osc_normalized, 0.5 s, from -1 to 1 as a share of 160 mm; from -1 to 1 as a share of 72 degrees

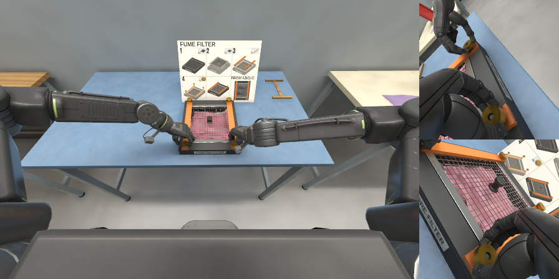R 445 -105 63, -1 0 -100, 92 40 0, 20, tips 13 23 104, 21 55 105, 6 57 105, -9 36 47, -18 35 43. L 443 105 64, 0 1 -100, -8 100 1, 21, tips 15 -23 104, 20 -56 105, 5 -57 105, -9 -36 47, -18 -36 43. Base. Head 0 55. Camera 125 1 552, 57 0 -82, 0 -100 0

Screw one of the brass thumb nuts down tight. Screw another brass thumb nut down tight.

[-0.003, 0.025, -0.010, 0.002, 0.022, -0.604, 0.87, 0.000, 0.000, 0.000, 0.000, 0.000, 0.000, 0.000, 0.000, 0.000, 0.000, 0.000, 0.000, 0.000, 0.000, 0.000, 0.001, 0.003, -0.004, 0.006, 0.000, -0.797, 0.86, 0.004, -0.017, -0.006, 0.000, 0.008, -0.001, 0.000, 0.010, 0.001, 0.000, 0.000, 0.000, 0.000, 0.000, 0.000, 0.000, 0.000, 0.000, 0.000, 0.000]
